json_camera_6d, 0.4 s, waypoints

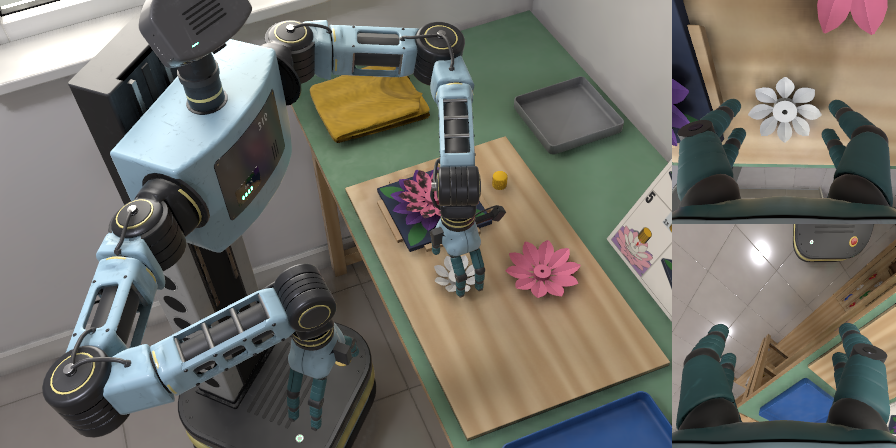R -18 237 1191, 10 64 76, 43 -72 55, 112, tips 19 -66 131, 19 66 131, -19 66 131, -19 -66 131. L 228 79 1482, 11 64 76, 34 69 -64, 92, tips 19 55 132, 19 -53 132, -19 -54 132, -19 54 132. Base. Camera 1250, -10 -64 -76
{"right": {"position": [-0.018, 0.237, 1.191], "rotation": [-0.895, -0.274, 0.353, 0.435, -0.716, 0.546], "gripper": 0.112, "thumb": [0.019, -0.066, 0.131], "index": [0.019, 0.066, 0.131], "middle": [-0.019, 0.066, 0.131], "ring": [-0.019, -0.066, 0.131]}, "left": {"position": [0.228, 0.079, 1.482], "rotation": [0.936, -0.321, 0.143, 0.335, 0.694, -0.637], "gripper": 0.092, "thumb": [0.019, 0.055, 0.132], "index": [0.019, -0.053, 0.132], "middle": [-0.019, -0.054, 0.132], "ring": [-0.019, 0.054, 0.132]}, "base": [0.000, 0.000, 0.000]}

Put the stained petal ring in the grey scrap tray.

{"right": {"position": [-0.018, 0.238, 1.191], "rotation": [-0.894, -0.273, 0.354, 0.435, -0.715, 0.547], "gripper": 0.112, "thumb": [0.019, -0.066, 0.131], "index": [0.019, 0.066, 0.131], "middle": [-0.019, 0.066, 0.131], "ring": [-0.019, -0.066, 0.131]}, "left": {"position": [0.212, -0.007, 1.500], "rotation": [0.936, -0.320, 0.144, 0.335, 0.695, -0.635], "gripper": 0.112, "thumb": [0.019, 0.066, 0.131], "index": [0.019, -0.067, 0.131], "middle": [-0.019, -0.066, 0.131], "ring": [-0.019, 0.066, 0.131]}, "base": [0.000, 0.000, 0.000]}
